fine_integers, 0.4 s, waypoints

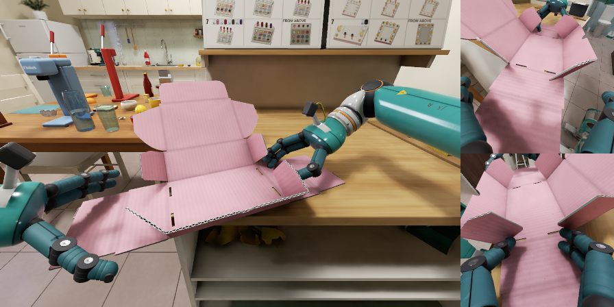R 506 -106 849, -21 78 -59, 98 19 -8, 69, tips 0 -44 145, 12 43 147, -12 42 147. L 388 172 852, 43 -77 -47, -86 -51 6, 126, tips 0 102 126, 12 -101 130, -12 -102 129. Base. Head 0 30. Camera 197 0 1066, 87 0 -50, 0 -100 0
50596,-10641,84918,-14835,-17328,-6637,6922,0,-4358,14493,1152,4343,14694,-1151,4206,14655,38818,17243,85243,20232,-11004,11706,12610,0,10208,12585,1152,-10056,12974,-1152,-10208,12893,0,0,0,-17,5224

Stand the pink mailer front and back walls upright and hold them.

50641,-10728,84099,-15004,-17202,-6387,7795,0,-4458,14593,1151,4366,14695,-1151,5789,14653,40390,13106,84952,19768,-10689,12072,12610,0,10137,12634,1152,-10213,12898,-1152,-10235,12870,-7,15,1,-15,5223
